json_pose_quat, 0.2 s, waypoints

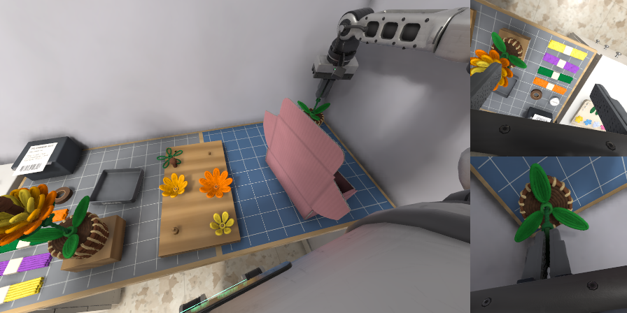R 508 -517 952, 13 -7 -99, 47 88 0, 5. L 266 360 1156, 0 0 -100, 0 100 0, 110. Base. Head -22 52. Camera 110 -29 1299, 57 -24 -78, -38 -92 0
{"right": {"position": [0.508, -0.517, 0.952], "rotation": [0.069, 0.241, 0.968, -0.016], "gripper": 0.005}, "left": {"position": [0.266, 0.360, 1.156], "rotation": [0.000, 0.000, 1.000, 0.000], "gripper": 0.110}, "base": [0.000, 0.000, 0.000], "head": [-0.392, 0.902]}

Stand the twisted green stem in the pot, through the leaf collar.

{"right": {"position": [0.508, -0.517, 0.951], "gripper": 0.023}, "head": [-0.390, 0.901]}
